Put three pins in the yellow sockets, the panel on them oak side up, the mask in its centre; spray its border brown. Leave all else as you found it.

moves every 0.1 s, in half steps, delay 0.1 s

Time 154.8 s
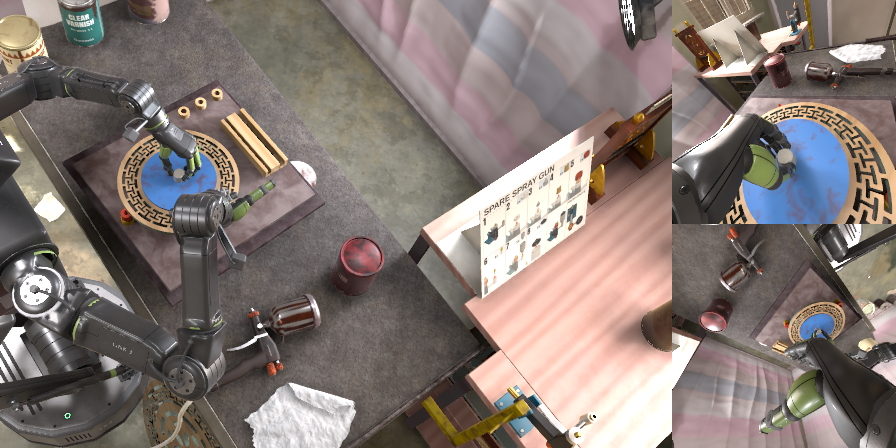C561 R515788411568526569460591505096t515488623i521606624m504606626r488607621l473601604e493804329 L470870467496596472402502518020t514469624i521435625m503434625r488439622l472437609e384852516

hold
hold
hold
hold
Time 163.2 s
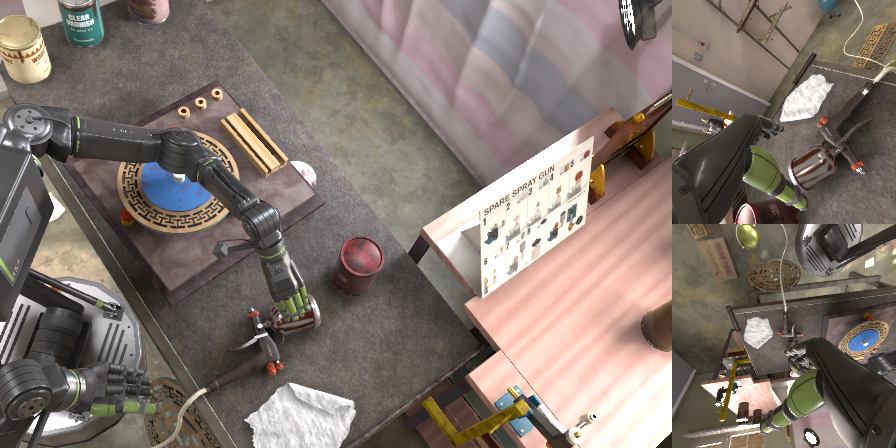C561 R477788311596526499475591532096t515488623i521606624m504606626r488607621l473601604e403804271 L536864389519598508463500593096t515512623i521396625m504394625r487393622l472396602e472836464

hold
hold
hold
hold
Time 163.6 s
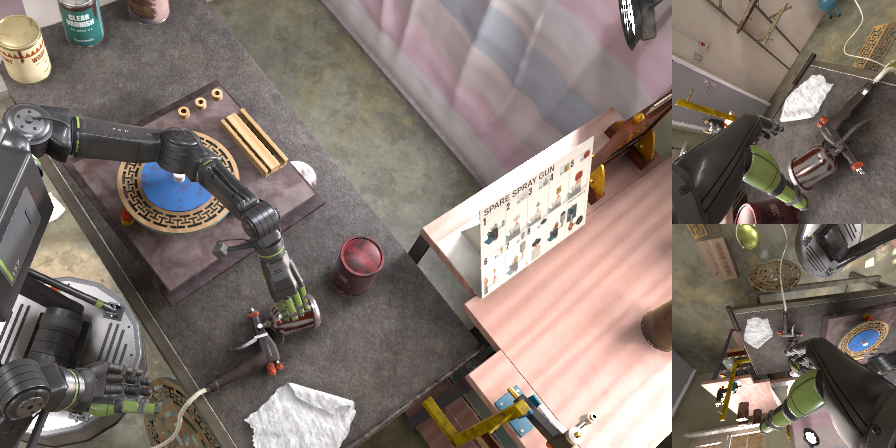C561 R476788311596526499476591532096t515488623i521606624m504606626r488607621l473601604e403804270 L536864389519598508463500593096t515512623i521396625m504394625r487393622l472396602e472836464

hold
hold
hold
hold
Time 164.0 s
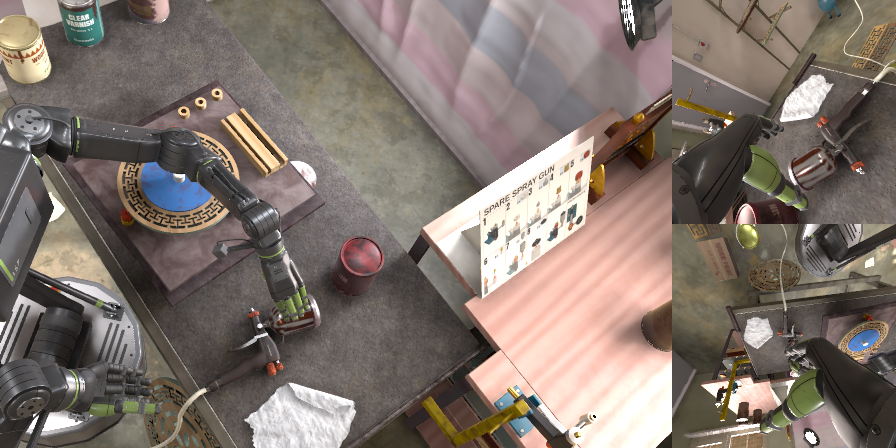C561 R476788311596526499475591532096t515488623i521606624m504606626r488607621l473601604e403804270 L536864389519598508463500593096t515512623i521396625m504394625r487393622l472396602e472836464

L498500502
L502518502
L506540501
L510564498500502500500
